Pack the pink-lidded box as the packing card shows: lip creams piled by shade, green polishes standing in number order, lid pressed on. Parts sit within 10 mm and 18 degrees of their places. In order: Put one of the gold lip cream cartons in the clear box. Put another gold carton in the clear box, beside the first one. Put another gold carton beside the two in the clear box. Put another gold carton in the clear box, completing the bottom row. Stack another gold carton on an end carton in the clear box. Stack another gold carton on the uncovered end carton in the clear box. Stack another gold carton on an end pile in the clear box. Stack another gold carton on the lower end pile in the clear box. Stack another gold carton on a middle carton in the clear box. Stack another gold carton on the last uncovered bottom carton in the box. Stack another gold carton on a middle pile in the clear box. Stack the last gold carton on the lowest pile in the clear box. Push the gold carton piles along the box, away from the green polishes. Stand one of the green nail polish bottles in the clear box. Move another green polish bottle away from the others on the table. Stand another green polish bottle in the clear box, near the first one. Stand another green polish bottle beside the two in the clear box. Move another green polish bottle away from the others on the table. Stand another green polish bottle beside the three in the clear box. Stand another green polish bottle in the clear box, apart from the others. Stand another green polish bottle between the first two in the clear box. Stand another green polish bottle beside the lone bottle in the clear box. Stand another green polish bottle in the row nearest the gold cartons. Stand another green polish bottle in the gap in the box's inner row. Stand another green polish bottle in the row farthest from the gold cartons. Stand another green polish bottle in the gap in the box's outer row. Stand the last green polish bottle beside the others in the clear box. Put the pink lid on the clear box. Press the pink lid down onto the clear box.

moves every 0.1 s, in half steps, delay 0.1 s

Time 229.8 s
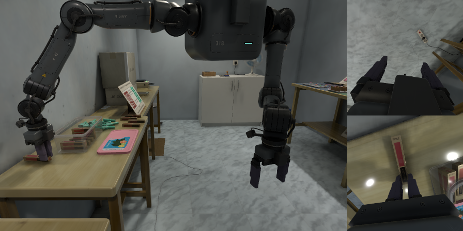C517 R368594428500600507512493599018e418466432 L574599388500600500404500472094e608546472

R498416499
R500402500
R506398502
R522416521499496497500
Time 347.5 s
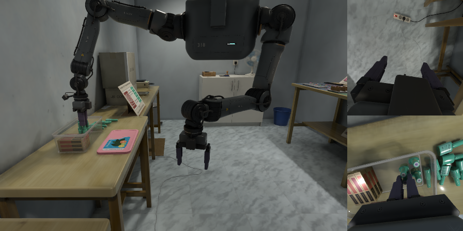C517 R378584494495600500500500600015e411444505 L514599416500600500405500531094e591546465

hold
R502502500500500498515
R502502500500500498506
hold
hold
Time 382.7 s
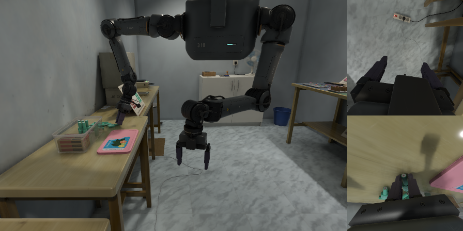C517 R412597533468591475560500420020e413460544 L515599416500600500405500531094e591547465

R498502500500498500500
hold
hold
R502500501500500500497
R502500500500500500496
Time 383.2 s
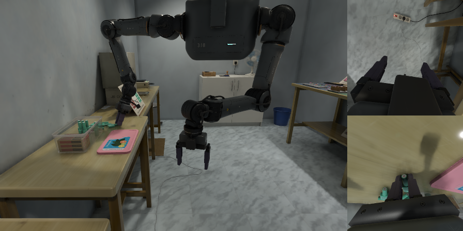C517 R411598533468591475561500421020e413461544 L515599416500600500405500531094e591547465

R500500500
hold
hold
R500500500500500500497
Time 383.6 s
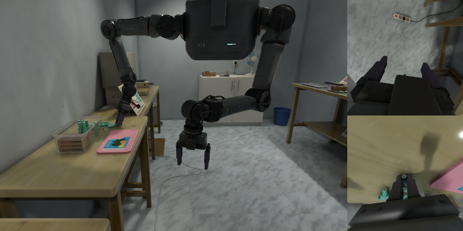C517 R411598533468591475561500421014e413461544 L515599416500600500405500531094e591547465

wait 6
R500496500
R500480500
R500460500502500500500
R498438500
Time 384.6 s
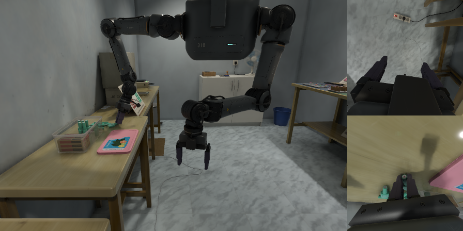C517 R412594533468591475561500421014e413459544 L515599416500600500405500531094e591547465

R498420500501500498500
R500410500503496497496
R497408497506488499509
R489416488517460502500
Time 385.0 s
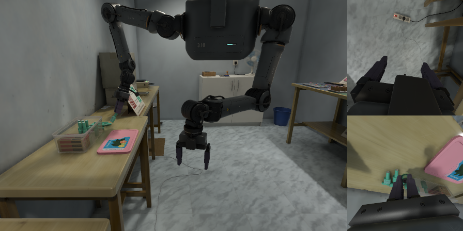C517 R411576533470592477563501422014e416441544 L515599416500600500405500531094e591547465

R479428483528430505500
R474442480533412506500
R472456478533404506500
R474468478532402504500
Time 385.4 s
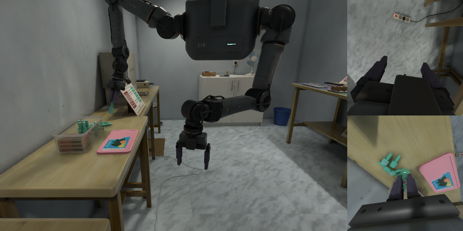C517 R407562529477596482593517468014e423421537 L514599416500600500405500531094e591547465

R472476478530402503500
R472484478525402502500e501484446
R474488478524400498500e498492443
R474492478522400497500e496498445
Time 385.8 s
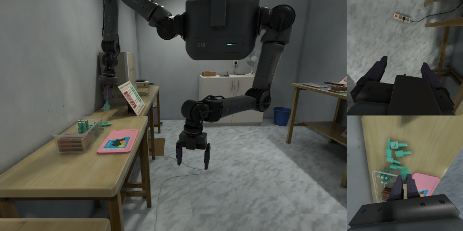C517 R401557524486599489588517545014e425414525 L515599416500600500405500531094e591546465

R472496478518400498500e495504446
R474498480516402496500e493508446
R477500481513410493500e494510450
R482502484511426493500
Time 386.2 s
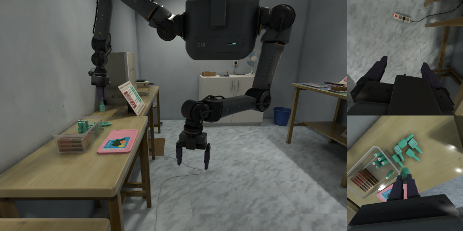C517 R395556519496600496532505595014e424415513 L515599416500600500405500531094e591546465

R485500489507446494500
R492498494503468497500
R495500497500484500500
R500500498500494500500
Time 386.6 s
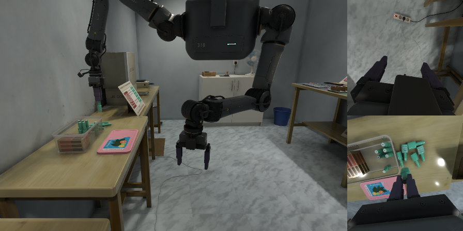C517 R393556517500600500497500600014e423417506 L514599416500600500405500531094e591546465

R500500500
hold
hold
hold
R500500485500500498500
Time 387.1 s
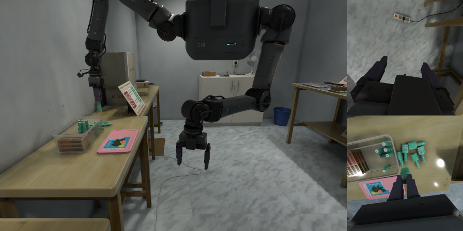C517 R392556517500600500496500600014e423417506 L515599416500600500405500531094e591546465

R500500467499502496500
R501500448500504494500
R501502438500502492500
R500512451499502494500e492510510
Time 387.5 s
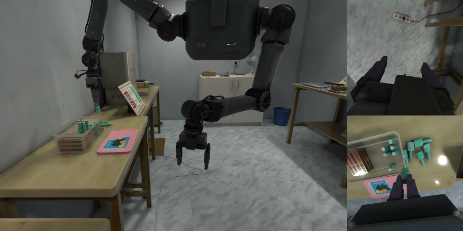C517 R393556509503600500497500600014e423417505 L515599416500600500405500531094e591546465

R501520471499502496500e486518518
R501526487
R501532496
R500544498
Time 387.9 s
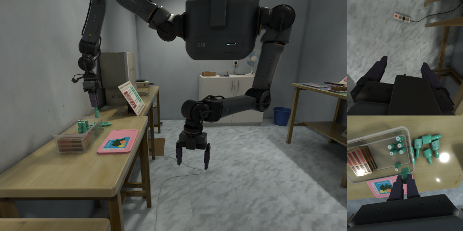C517 R393561503506600499498501600014e420420506 L514599416500600500405500531094e591546465

R500554500
R500554502
R500548500
R500544500e484540502
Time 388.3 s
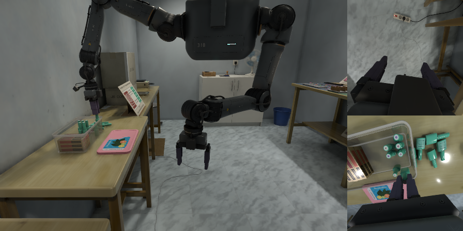C517 R393573503506600499498501600014e415430508 L515599416500600500405500531094e591546465

R500540500e486536501
R500534500e488532503
R500528500
R498520500
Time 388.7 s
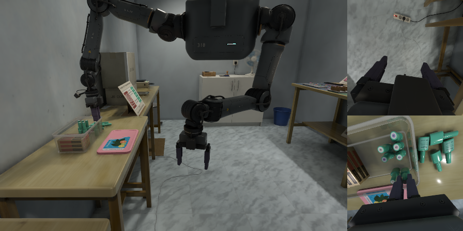C517 R393581503506600499498501600014e412438509 L515599416500600500405500531094e591546465

R500512500
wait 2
R500502500500500500515
R500502500500500500506
hold
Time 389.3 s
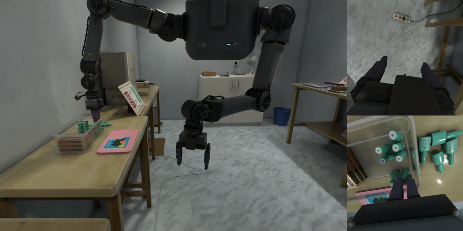C517 R393583503506600499498501600014e411441509 L515599416500600500405500531094e591546465

hold
hold
hold
R500496500
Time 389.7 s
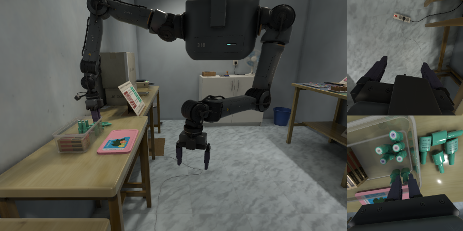C517 R393584503506600499498501600020e411441509 L515599416500600500405500531094e591546465

R498482499
R495464497
R494438493
R496424499499498502500
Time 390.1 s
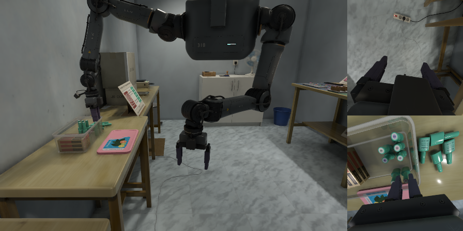C517 R392580503506600499498501600020e412437509 L515599416500600500405500531094e591546465

R508442533496490516500e528438497
R523470575493480529500e521458509
R535498596492476535500e504488526
R536516600493476537500e488520542
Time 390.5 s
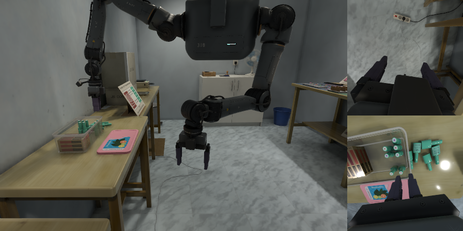C517 R393568507497600497493503600020e418424509 L514599415500600500405500531094e591547465

R532532593495478536500e473552556
R526544580496480534500e469576564
R521546561498486525500
R515538542500490516500
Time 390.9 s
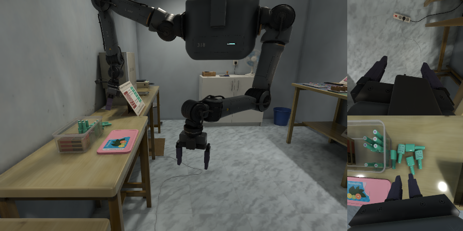C517 R401573530469594489472502596020e413434520 L514599416500600500405500531094e591546465

R505524521501494510500
R502512508499498504500
R500504502
hold
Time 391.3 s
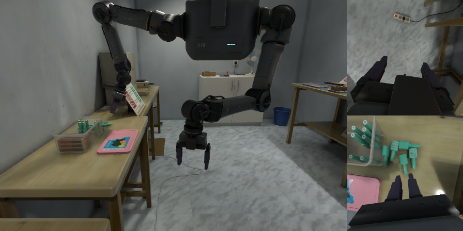C517 R403579536462591487468500595020e411444527 L515599416500600500405500531094e591547465

hold
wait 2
R498512499
R493528498
R491544496
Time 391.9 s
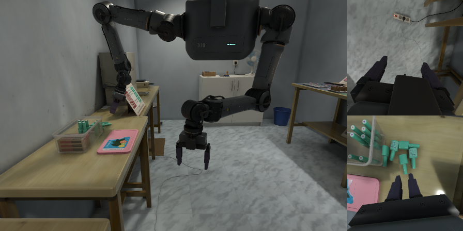C517 R403580536462591487468500595020e411445528 L514599416500600500405500531094e591547465

R488552495
R489546497
R489536497
R486532495
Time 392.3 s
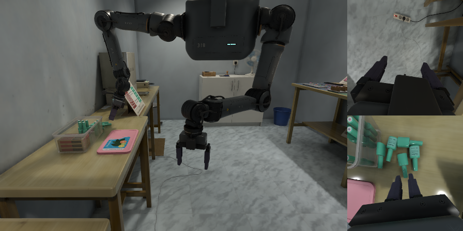C517 R400591535462591487468500595020e410453533 L515599416500600500405500531094e591547465

R486530495
R491522498
R495512497
hold
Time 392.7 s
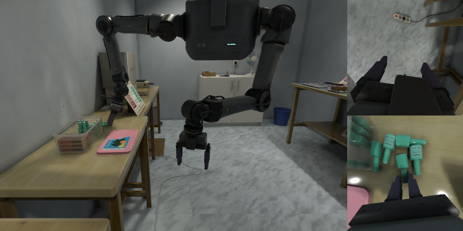C517 R398597534462591487468500595020e410458536 L515599416500600500405500531094e591547465

R500502500
hold
R500500500
R500500500500500500497
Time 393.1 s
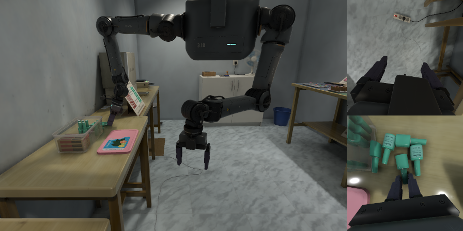C517 R397598534462591487468500595020e410459536 L515599416500600500405500531094e591547465

hold
hold
R500498500500500500497
hold
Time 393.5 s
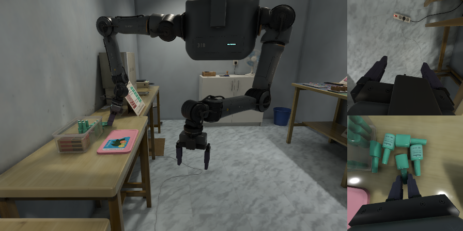C517 R397598534462591487468500595015e410459536 L515599416500600500405500531094e591547465

R500500500500500500497
hold
hold
R500500500500500500496
R500500500500500500509
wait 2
R500496500
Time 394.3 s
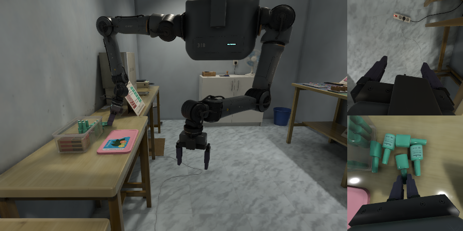C517 R397598534462591487468500595014e410459536 L515599416500600500405500531094e591547465

R500480500
R500458500
R498434500501500498500
R498416500
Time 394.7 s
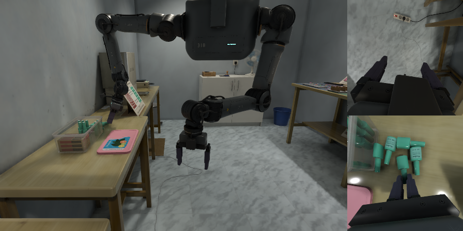C517 R398593534462591487468500595014e410454534 L515599416500600500405500531094e591547465

R498406499501500496500
R494402493500502492500
R484402477502510483500e535396425
R474408461504518474500e545398418
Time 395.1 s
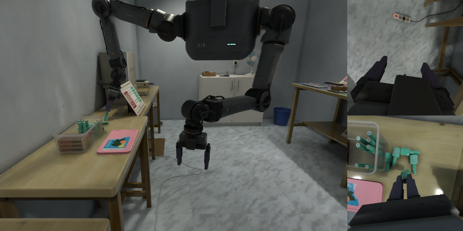C517 R397572533465593488468500595014e413435522 L515599416500600500405500531094e591547465

R462430448506524466500e544422429
R456456441507528461500e528458449
R463480450508526465500e511488468
R472494462508520475500
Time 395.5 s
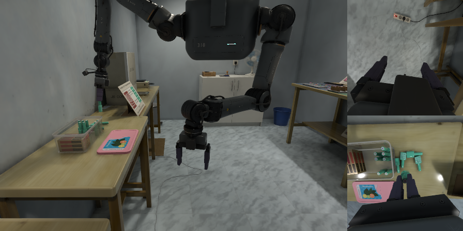C517 R390557523487599495486503599014e422418507 L515599416500600500405500531094e591546465

R483500475505510486500
R493500487500504494500
R497500497500502498500
hold
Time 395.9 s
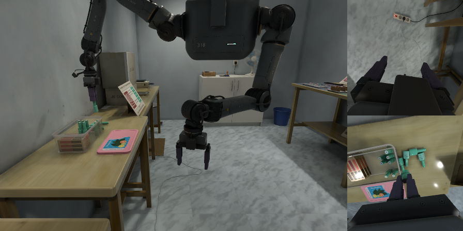C517 R385556517500600500496500600014e421419505 L515599416500600500405500531094e591546465

hold
hold
hold
R499500482500500502500
R496500460500500506500
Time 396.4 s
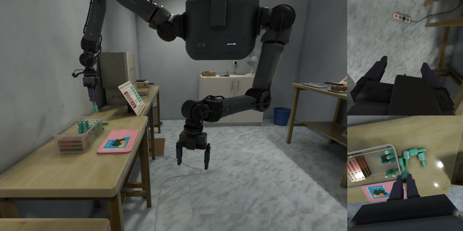C517 R385556517500600500496500600014e421419505 L515599416500600500405500531094e591546465

R495500437501498510500e508492490
R493500421499498513500e504490509
R493500421499498513500e500496516
R494504434499498511500e496504516
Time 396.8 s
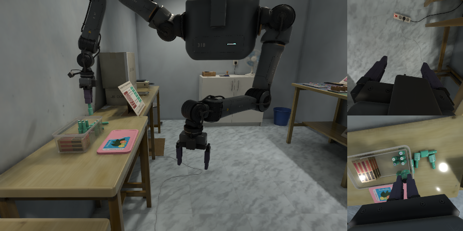C517 R384556502492600499495500600014e422418504 L515599416500600500405500531094e591546465

R496516458e488518517
R499530482e481528513
R499540496500500502500
R500548500
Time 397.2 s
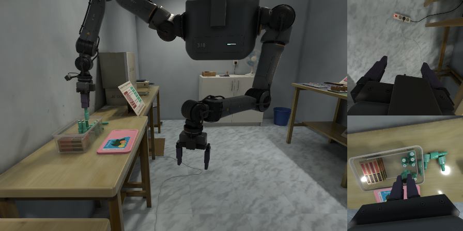C517 R383561494488599499494500600014e420421507 L515599416500600500405500531094e591546465

R501556498
R500558500
R500554500
R500546500
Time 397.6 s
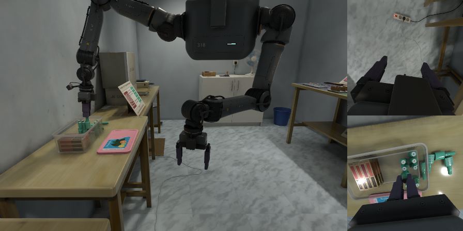C517 R383573494488599499494500600014e415431508 L515599416500600500405500531094e591546465

R500540500
R500534500e490532501
R500524500e494522500
R500514500e497512497
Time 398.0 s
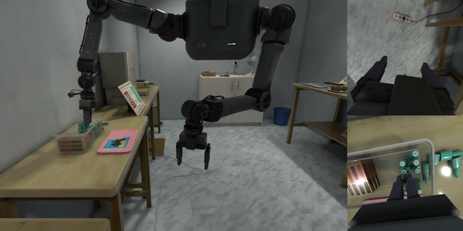C517 R383582494488599499494500600014e411440509 L515599416500600500405500531094e591546465

Re500504498
hold
hold
hold
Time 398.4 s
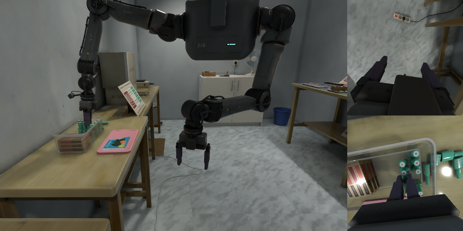C517 R383583494488599499494500600014e411442509 L514599416500600500405500531094e591547465

R500502500500500500515
R500502500500500500506
hold
hold
R500496500500500500497
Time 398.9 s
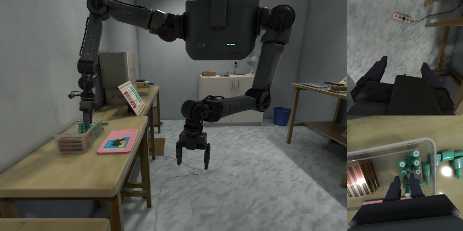C517 R383583494488599499494500600028e411442509 L515599416500600500405500531094e591547465

R500480500
R500458500
R500434502498508500500
R503420512496520501497e528426505
